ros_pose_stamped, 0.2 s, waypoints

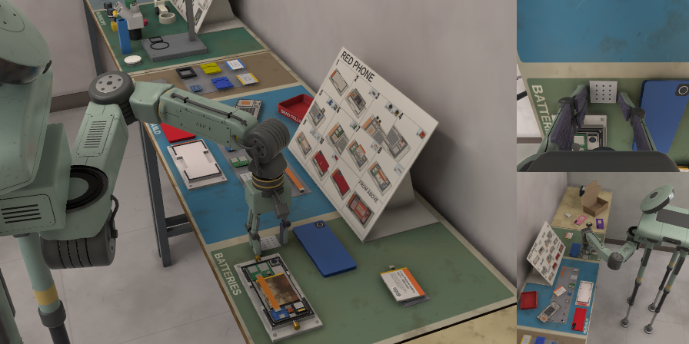R 585 121 20, 0 0 -100, 99 17 0, 52. Base. Camera 396 -901 889, 14 82 -56, 98 -18 -3
pose: {position: {x: 0.5850, y: 0.1211, z: 0.0202}, orientation: {x: -0.643, y: -0.766, z: 0.001, w: 0.000}}
gripper: {position: 0.0521}
base: {forward: 0.0000, left: 0.0000, turn_left: 0.000}

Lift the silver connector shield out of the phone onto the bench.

pose: {position: {x: 0.5848, y: 0.1154, z: 0.0462}, orientation: {x: -0.646, y: -0.764, z: -0.001, w: -0.001}}
gripper: {position: 0.0516}
